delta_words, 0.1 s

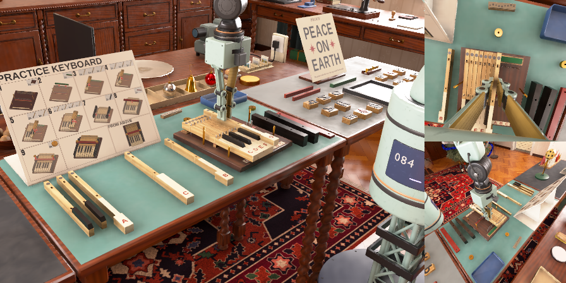R 58 534 1258, 0 100 0, 71 0 71, 11. Base. Camera 624, 2 45 89, 100 -3 0

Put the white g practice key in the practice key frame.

R down 10 tipaway 0 close 11 B500500500
